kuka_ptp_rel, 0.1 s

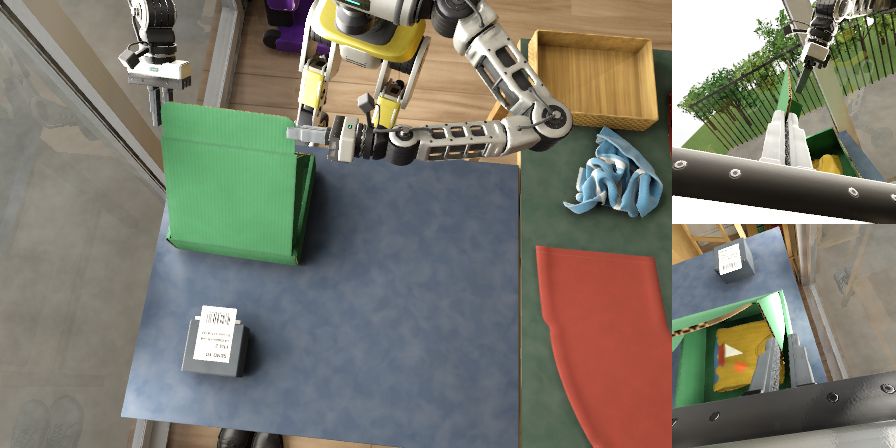R joints 96 75 -81 126 71 -64 44, 478 -250 254, 70 19 -69, 24 -97 -3, 12. L joints 77 60 -78 122 -20 14 65, 424 27 313, 26 -97 1, -73 -20 -65, 2. Torso joints 375. Base. Camera 819 286 1220, -27 -12 -96, -39 92 0

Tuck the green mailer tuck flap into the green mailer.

R: PTP_REL {A1 0.61, A2 -0.27, A3 0.41, A4 -1.50, A5 2.34, A6 -1.28, A7 -2.66}
L: GRIP(0.5)
